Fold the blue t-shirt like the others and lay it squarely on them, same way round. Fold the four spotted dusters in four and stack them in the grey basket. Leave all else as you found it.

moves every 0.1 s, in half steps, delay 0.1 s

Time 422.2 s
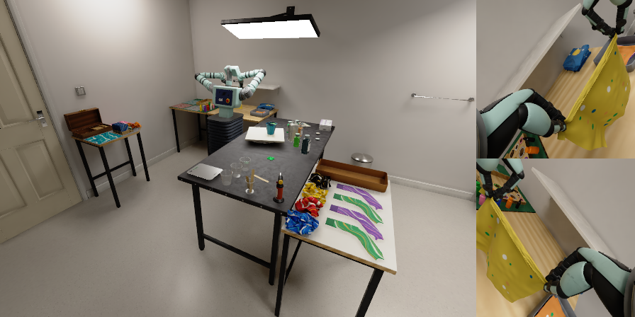C528 R511638983499600497528504596000t512529605i518540605m504541605e570580927 L466639999498600497430496429000t512467605i518459605m504461606e377594989

R519540517496500501500 L518542520499512504500
R519540517 L518544520498510502500
R519542517500498500500 L516544522
R516542518504498499500 L514542522502500498500
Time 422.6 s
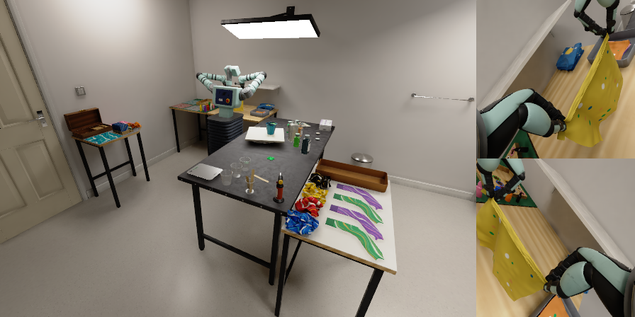C528 R515647988498600494527507596000t512529605i518540605m504541605e573587930 L470650999495600495425493435000t512467605i518458605m504461606e382593994

R517538524505500497500 L515538526505496497500
R522532530505502497500 L518532531505494495500
R525522534506502499500 L520522537505494495500
R528514539 L523512542505496497500
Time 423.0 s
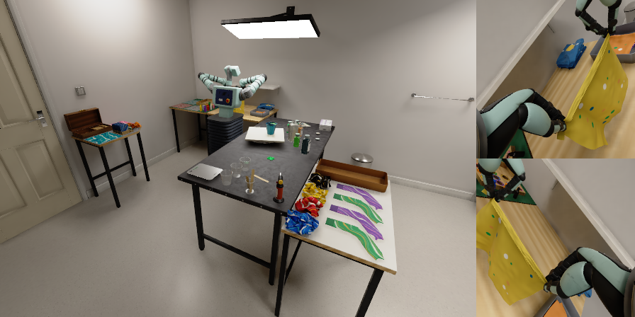C528 R519656994499600497528503596000t512529605i518540605m504541605e574594934 L474658999498600498427497432000t512467605i518458605m504461606e387593998

R529508543504500499500 L525506545504496499500
R529508543504502499500 L525508545503494497500
R526512541504502499500 L525512543503494497500
R524518538507502497500 L524518540505496497500
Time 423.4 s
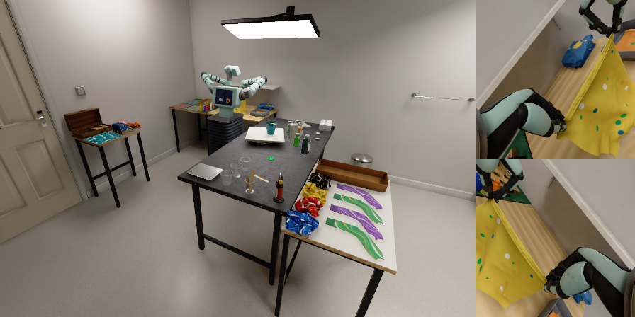C528 R525659999500600499529501596000t512529605i518540605m504541605e575599936 L481661999500600499430499429000t512467605i518458605m504461606e395593999

R523526534507502497500 L521524535507496495500
R522532532507500497500 L517532533505496495500
R519538527506500499500 L516536530505496495500
R517540524506502499500 L515538526505496497500
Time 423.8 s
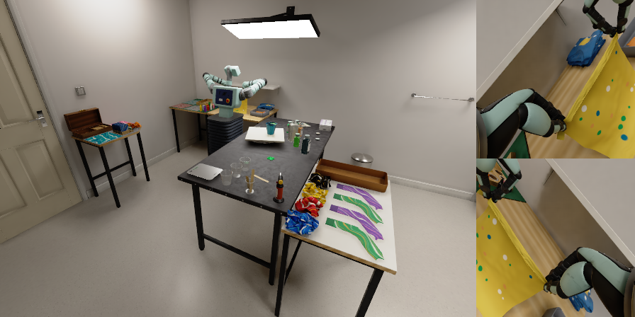C528 R529665999501600503529497596000t512529605i518540605m504541605e575606938 L485668999502600502431503427000t512467605i518458605m504461606e400596999

R516536520506502499500 L512538519505496497500
R511532515504500499500 L509532516
R506524508 L506522510
R505514503502500498500 L503512505502498498500
